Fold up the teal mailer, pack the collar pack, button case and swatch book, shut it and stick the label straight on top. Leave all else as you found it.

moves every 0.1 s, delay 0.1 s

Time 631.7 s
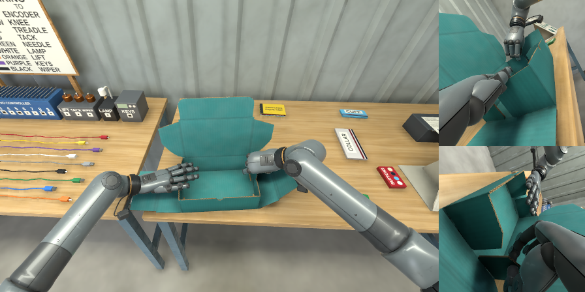C546 R528642361493585553400495494000t517535607i524549608m506545563r486542557e600603264 L463653344543590513423543453026t558397574i533360601m506348602r478357598e403612243 E500546

Lr500503503
hold
Lr500502502
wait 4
R495503500500499500500 L499509500
R491503499500498500500 L499510500
R492503500499498499500
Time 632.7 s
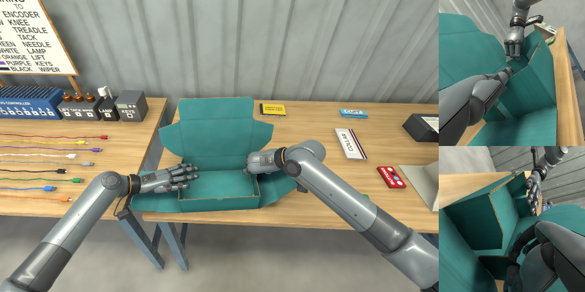C546 R527642361493584553400495494000t517535607i524549608m506545563r486542557e600603264 L463653344543590513423543453027t559397574i533360601m506348602r478358599e402612243 E500546

L499510500
hold
R496504500
Rt504514493i499487489
R496504500499498500500t501505498i499495497
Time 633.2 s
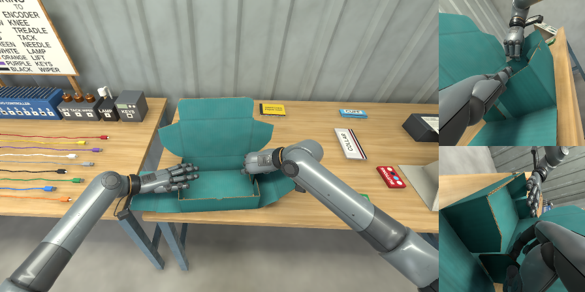C546 R526642360493584553400496493000t517534608i524549609m506545563r486542557e600603265 L463653344543589513423544453027t559397574i533360601m506348602r478358599e402612244 E500546

Rt500499500i500501500 Li500499499
R498503501t500499500
Rt500498500i500502500
Rt500498500i500503500
Rt500494501i500508500m500500502r500499502
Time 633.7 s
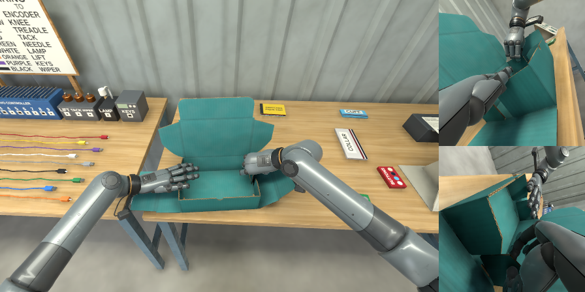C546 R526643360492585553400496491000t517532608i524551609m506545563r486542557e600603265 L463653344543589513423544453027t559397574i533360600m506348602r478358599e403612243 E500546

R500501501t500490501i501515500m500499505r500499505
Rt501487500i502518500m500498507r500498506
Rt501486503i502518500m500499507r500499506
R500501502t500490502i501512500m500500506r500499505
Rt500496500r500500503
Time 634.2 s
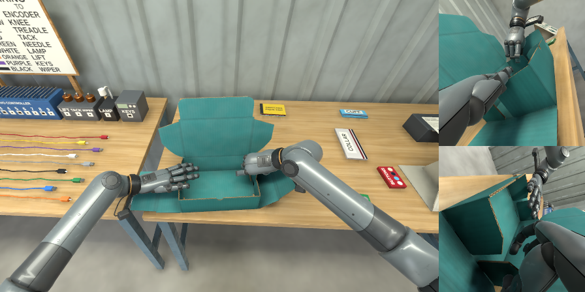C546 R526643360492585553400496491023t518518609i526571609m506543571r487540563e600603265 L463653344543589513423544453027t559397574i533360600m506348602r478358599e403612243 E500546

Rt500501497r500500502
Rm500500501
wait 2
R499499501
R500488498
R502475495
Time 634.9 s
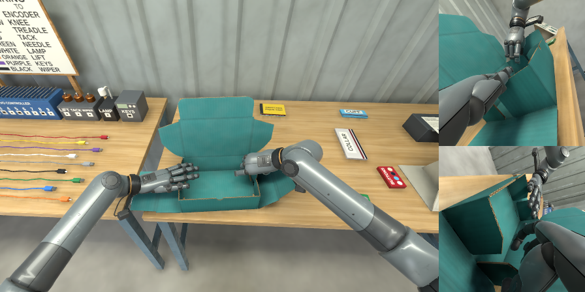C546 R526642360492585553400496491029t518515608i527577609m506544575r487540567e600603265 L463653344543589513423544453027t559397574i533360600m506348602r478358599e403612243 E500546

R504470493
R505471493497500500500
R506476495491500500500
R506481498484500500500
R508484499481500500500
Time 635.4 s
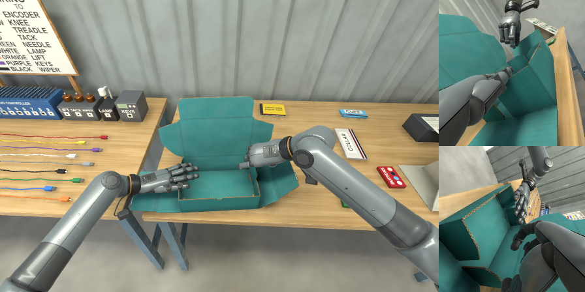C546 R528628356492587548400495492029t518515608i527577609m506544575r487540567e604598266 L463653344543589513423544453027t559397574i533360600m506348602r478358599e403612244 E500546

R509485500480500501500
R509486499480500501500
R510486499481500500500
R514488500482500500500
R520491501484499501500
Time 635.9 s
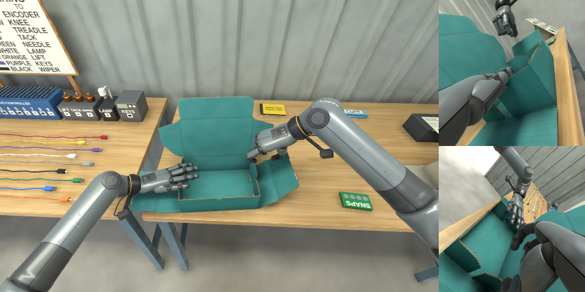C546 R533620353491599515400492494029t518515608i527577609m506544575r487540567e604591276 L463653344543589513423544453027t559397574i533360600m506348602r478357599e403612243 E500546

R534496502490499504500
R548500503496500506500
R555503503498500507500
R556505504499500507500
R555506505499500507500
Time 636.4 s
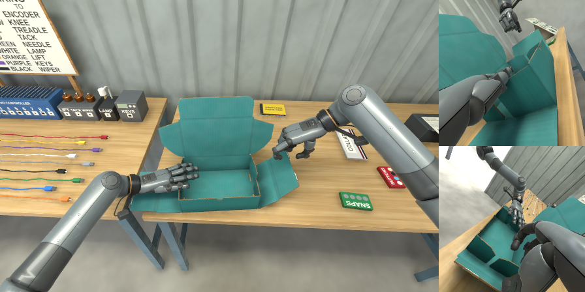C546 R553617353483599499402483495029t518515608i527577609m506544575r487540567e608587275 L463653344543589513423544453027t559397574i533360600m506348602r478357599e403612244 E500546

R551505505499500506500
R531503503500500504500
R510502502
hold
R498501502499500499500
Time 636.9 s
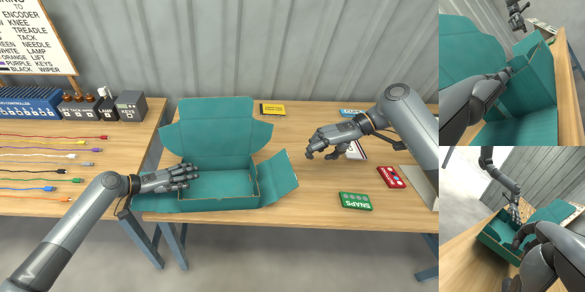C546 R573619354473596499404473495029t518515608i527577609m506544575r487540567e610586272 L463653344543589513423544453027t559397574i533360600m506348602r478357599e402612243 E500546

hold
R500501502
Rt500499503i500503505m500500504r500500501
Rt499492511i501512513m500503520r500499513
Rt499481515i502522514m500524541r500511538
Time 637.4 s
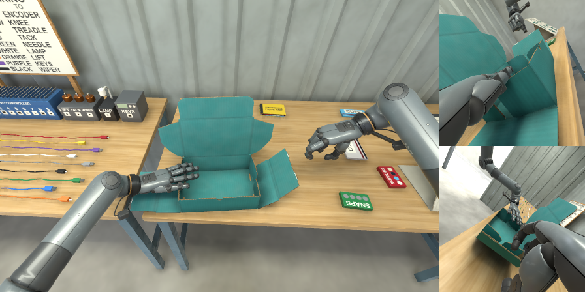C546 R573618354474597499404474495029t517515608i527578611m506543576r487540567e610586273 L463653344543589513423544453027t559397574i533360600m506348602r478357599e403612243 E500546

Rt500475510i502523507m500555543r497547552
Rm500552527r495564538
Rm500537508r496547514
Rt500497499m500517500r498521499
Rr499511498
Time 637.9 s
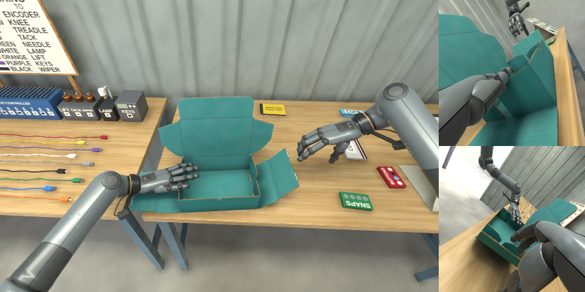C546 R573618354474597499404474495096t517489622i529606623m506599626r483596623e610586273 L463653344543589513423544453027t559397574i533360600m506348602r478357599e403612243 E500546

R498503501t500501501i499492502m500498499r500501499
R491515497499500502500t500507502i499487502m500490500r501492499
R485528494499499503500t500513502i499485501m500489500r501489500
R486536496499499504500t500512501i499489500m500489500r501489500
R489535499499500505500t500509500i499490500m500489500r501488500
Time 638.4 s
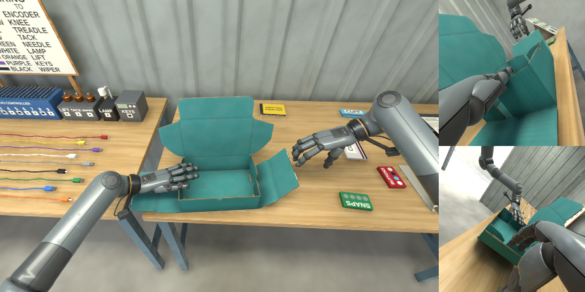C546 R569626352471596498404471494081t517496624i528591625m506595625r483594621e608590271 L463653344543589513423544453027t559397574i533360600m506348602r478357599e403612244 E500546

R480521500i499489500m500488500r501489500
R468503500500500502500t500505499i499489500m500488500r501488500
R462495500500500504500t500509500i499489500m500488500r501488500e495506499
R462496499500500507500t500510500i500495500m500495500r500495500e494508499
R463498500500500509500t500509500i500496500m500494500r500495500e491510500
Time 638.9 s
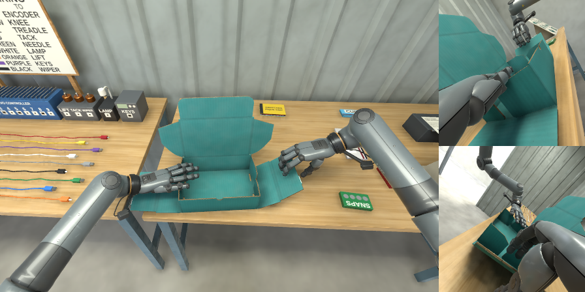C546 R556632351465594497407465495054t517507624i526576625m506578625r485577621e605595270 L463653344543589513423544453027t559397574i533360600m506348602r478357599e403612243 E500546

R462499500499500509500t500510500
R462500500499500507500t500505499i500495499m500496499
R462501499500500504500t501515497i499487497m500493498r500496500
R464504499500500498500t502524494i498482495m500491497r501492500
R469508500500500491500t501518496i499487497m500493498
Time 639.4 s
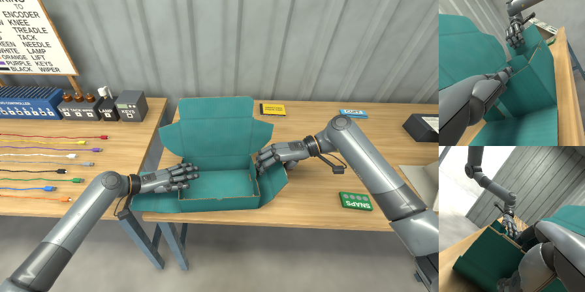C546 R536631349453588496412453495032t517520623i525567624m506571624r485572621e599600271 L463653344543589513423544453027t559397574i533360600m506348602r478357599e403612243 E500546

R477511501501501486500t499492502i501512502m500505501r500504500
R485516501501501483500t498484504i502519504m500508502
R488520501501500482500t499486503i502518503
R493525501500500481500t499493501i500505501m500502501r500503499
R497531501499500481500i500499500 L499510500
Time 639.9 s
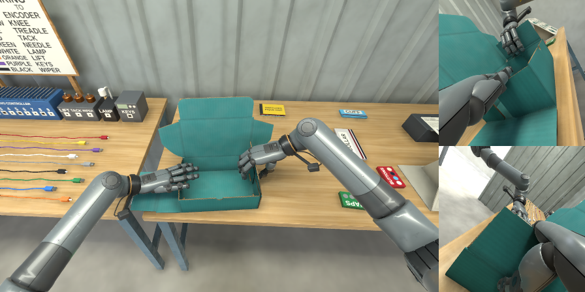C545 R525636350481598500402481494045t516512624i526575625m506572624r485573621e597598278 L463654344543589513423544453027t558397574i533360600m506348602r478358599e403612244 E500546

R499531501499500483500t501510500i500499500
R499522501498501490500t502526498i500495499m500498499
Rt503540495i499489497m500495498r500498500
Rt504549490i499484496m500492497r500497500
R500515501
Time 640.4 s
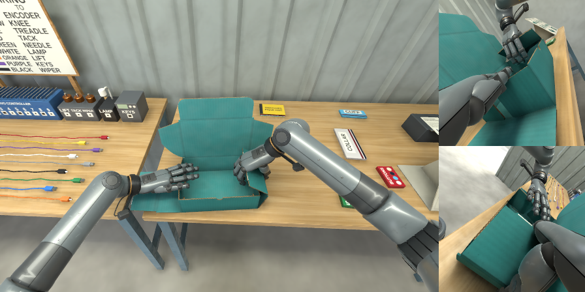C545 R525642350503600501400503494047t515506623i526569624m506570624r485574620e595597281 L463654344543590513423543453027t558397574i533360600m506348602r478358599e403612245 E500546

Ri500494499r500497500
Ri500499500m500499500r500497500
R498515501497501503500r500497500
Rr500497500
Rt504542492m500501501r500497500
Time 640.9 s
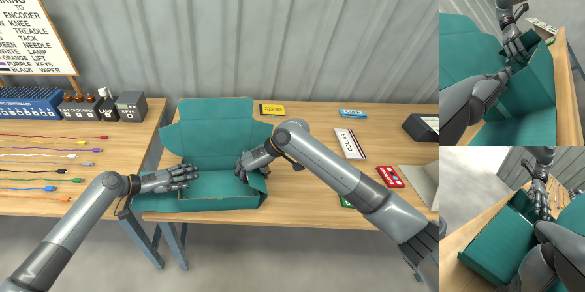C545 R525642350503600502400503493036t516509623i525559621m506564622r485570620e595596281 L463654344543590513423543453027t558397574i533360600m506348602r478358599e403612245 E500546

R499514501t502530496r500498500
R499508502t501509500m500500499r500501500
R499502502t500499500i500501500m500500499r500502500
R499502503i500502500m500501500r500503500
R501503503t500500499i500503500m500503500r500503500 L499510500
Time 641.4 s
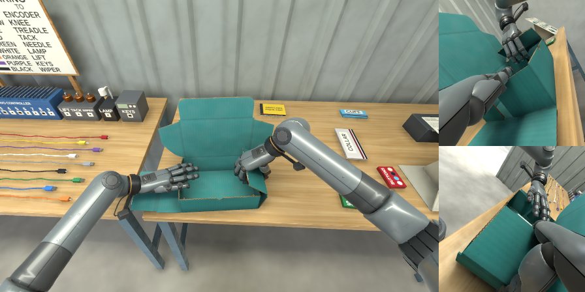C546 R525641349502600501400502493040t516505623i525560621m506564621r485571621e596596280 L463653344543589513423543453027t558397574i533360600m506348602r478357599e403612244 E500546

Rt500500499i500503500m500503500r500503500
R502503503t500497500i501510502m500509501r499507500
Rt500493501i502525503m500518503r498517500
Rt501487500i503528502m500523502r498518500 L500510499
R499502503t501485499i502523501m500521502r498524498
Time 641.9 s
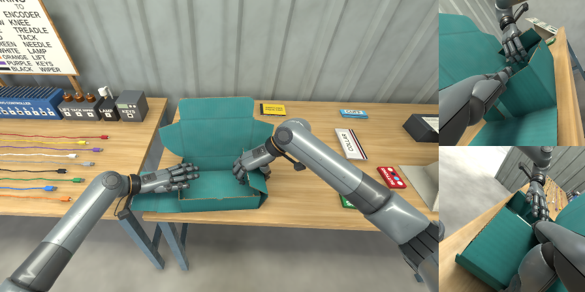C546 R525641349501600500400501494064t516499623i526579625m506580624r484585621e596596280 L463653344543589513423543453027t559397574i533360600m506348602r478358599e403612244 E500546

R496501504t501489498i501513500m500514500r498520498
R494500505t500499500r499506500
R494499505t500505502r500496501 L499510499
R495499504t500506502i500501500
R495499504t500505501r500496501
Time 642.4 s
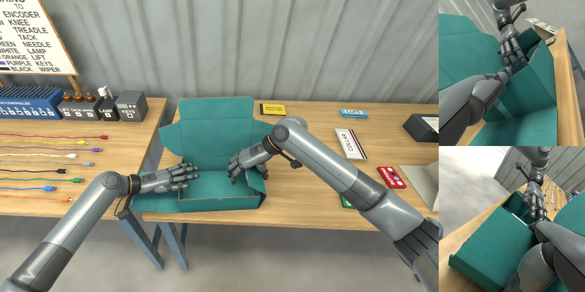C546 R522640350501600500400500494091t517489623i528597625m506598624r483600620e594596282 L464653344543589513423544453027t559397574i533360600m506348602r478357599e403612243 E500546

R495497504499500501500t500505501
R496493504499500502500
R498485503500500505500 L499510499
R501478502499500508500t499500500
R502475502499500509500
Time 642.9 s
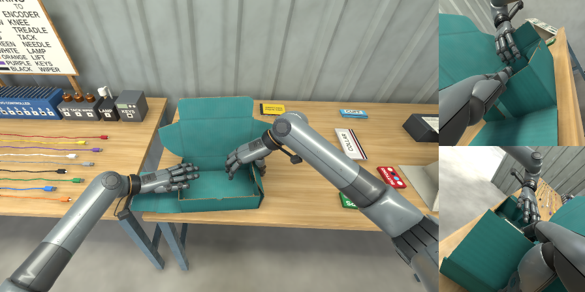C546 R521635351495600499400495494087t517494624i528598625m506598624r483598621e594596282 L463653344543589513423544453027t559397574i533360600m506348602r478357599e403612243 E500546

R504474502499500509500
R510473502499500509500
R517471502499500510500
R525471502499500511500t501501500
R534475502499500510500
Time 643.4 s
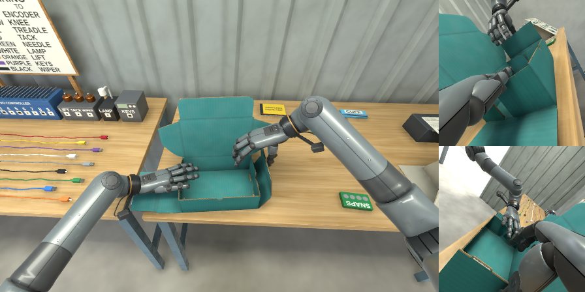C546 R526619351477597498403477495088t516493623i528598625m506598624r483598621e598594280 L463653344543589513423544453027t559397574i533360600m506348602r478357599e403612243 E500546

R544486502
R550496502499500500500
R552502501t500501500
R553504501499500498500e516488490
R553505500
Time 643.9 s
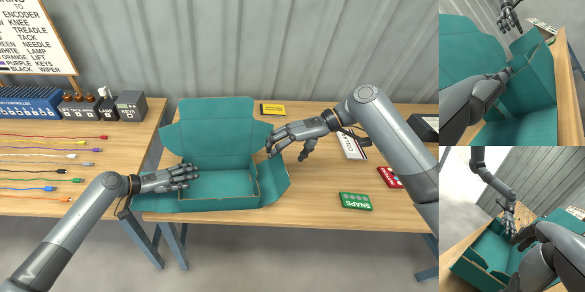C546 R551613351471596498404471495086t517495623i528598625m506598624r483598621e606591274 L463653344543589513423544453027t559397574i533360600m506348602r478357599e403612243 E500546

R548504501500500498500
R527503501
R508502502
hold
hold
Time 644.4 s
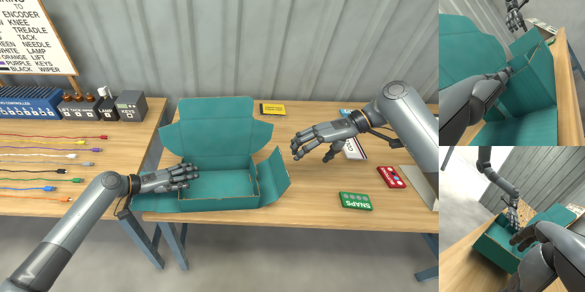C546 R567614351473596498404473495086t517495623i528598625m506598624r483598621e610587271 L463653344543589513423544453027t559397574i533360600m506348602r478357599e403612243 E500546

hold
R498504501t500501500i500499500m500499500
R490516500499499504500t500507500i499494500m500493500r501494500
R482529500499499509500t500512500i499488500m500488500r501489500
R486536501499500514500t500512500i499488500m500488500r501489500
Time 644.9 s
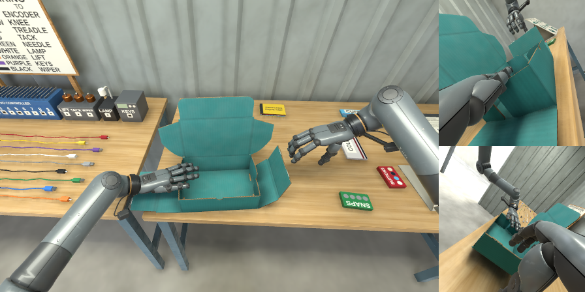C546 R564619351469595497405469494077t517500624i528593625m506593624r483594621e609588271 L463653344543589513423544453027t559397574i533360600m506348602r478357599e403612244 E500546

R493537502500500517500t499512500i499488500m500488500r501489500
R496538501499500518500t500512500i499488500m500488500r501488500
R493536501499500518500t500511500i499489500m500489500r501488500
R483525501499500517500t500508500i500495500m500495500r500495500
R472514500499500515500t500502500i500497500m500497500r500496500
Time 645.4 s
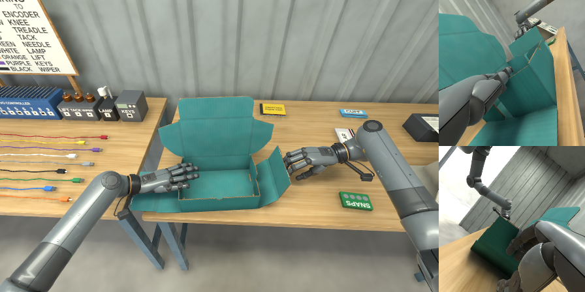C546 R558637350440580496420440495040t517518624i526574625m506574624r485575621e600599271 L463653344543589513423544453027t559397574i533360600m506348602r478357599e402612243 E500546

R467506500499500512500t500502500
R466502500499500509500t500505499i500495499m500498500
R466497500t501514497i499491498m500495499e493507496
R466493500500500500500t499500500i500501500m500500501
R469491500500500494500t500496501i500504501m500502501
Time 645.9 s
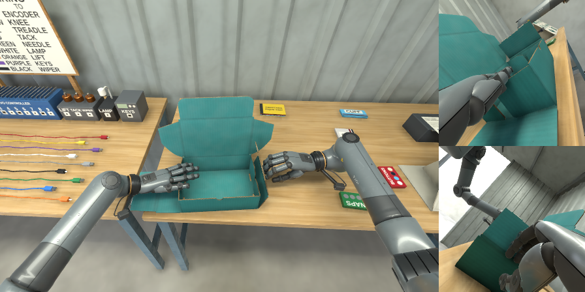C546 R540637349428569495431428496024t517528622i525567624m506569624r485573621e592605272 L463653344543589513423544453027t559397574i533360600m506348602r478357599e403612243 E500546

R473492500500500488500m500504501
R477493500501501485500m500504501
R478496500501500483500t500499500i501506501
R482498500501500481500i501508502m500506502 L498510498
R486500500501500481500m500506502
